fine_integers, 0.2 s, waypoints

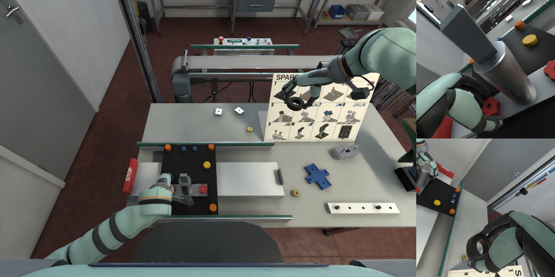R 459 -251 341, 0 0 -100, 50 87 0, 38, tips 13 13 104, 18 63 105, 3 64 105. L 292 129 89, 0 -6 -100, -96 -26 2, 36, tips 13 -15 104, 20 -64 105, 5 -64 105. Base. Head 0 54. Camera 75 -1 718, 57 0 -82, 0 -100 0
45934,-25090,34117,-8064,-30361,22,3817,1286,1294,10443,1802,6324,10528,338,6419,10503,29215,12875,8910,24582,-18733,596,3642,1334,-1507,10445,1990,-6397,10519,523,-6421,10510,0,0,0,11,9481

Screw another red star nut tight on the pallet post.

45861,-25104,34183,-8069,-30365,13,2352,1408,2992,10139,1683,5283,10334,450,5769,10328,29183,12863,8959,25117,-18045,613,3640,1313,-1506,10444,1987,-6387,10518,518,-6355,10502,-3,-8,-2,14,9480
